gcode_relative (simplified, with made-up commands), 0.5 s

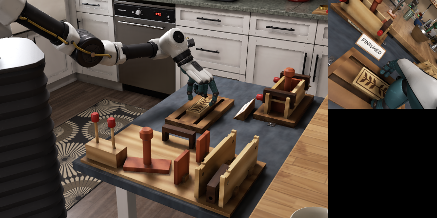R 629 -211 57, -2 -2 -100, 52 -85 0, 65, tips 15 7 124, 24 87 125, 6 87 126, -10 40 66, -21 39 59. Base. Camera -92 -1276 638, 43 79 -43, 88 -48 -1

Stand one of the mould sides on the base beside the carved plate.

G91 G1 X-3.6 Y-12.0 Z54.4 A0.7 B-0.8 C0.0 S39.7
M100 (thumb) 0.3 13.4 -0.1
M100 (index) 0.0 -14.3 0.1
M100 (middle) 0.1 -14.6 0.2
